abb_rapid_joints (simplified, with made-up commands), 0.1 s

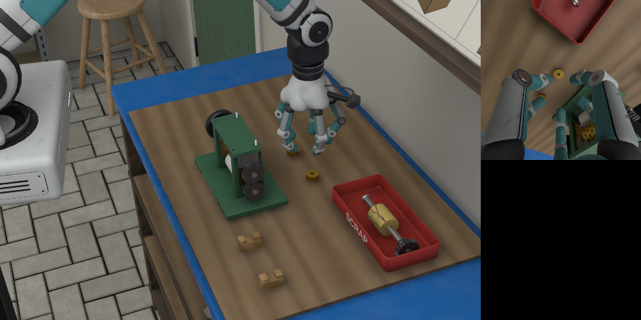R joints -20 49 91 0 40 -154, 605 200 111, -1 0 -100, -99 11 1, 58, tips 0 -37 147, 35 -12 146, 22 30 147, -22 30 146, -36 -11 146. Torso joints 780. Base. Camera 362 -1067 986, 7 81 -58, 99 -12 -6
MoveAbsJ [-20.0,48.8,91.4,0.4,39.9,-154.3], v10, fine, tool0;
g_MoveTo 58.3;
Set_thumb [0.0,-37.0,146.7];
Set_index [35.1,-11.8,146.3];
Set_middle [22.1,29.9,146.5];
Set_ring [-21.9,30.3,146.5];
Set_little [-35.7,-11.3,146.4];
Set_torso [780.0];
Set_base [0.0,0.0,0.0];

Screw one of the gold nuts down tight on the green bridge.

MoveAbsJ [-19.9,51.5,89.9,-0.3,38.6,-160.2], v150, fine, tool0;
g_MoveTo 58.6;
Set_thumb [0.0,-37.2,146.7];
Set_index [35.3,-12.0,146.3];
Set_middle [22.4,30.2,146.7];
Set_ring [-22.0,31.2,146.7];
Set_little [-36.2,-11.3,146.5];
Set_base [0.0,0.1,0.0];
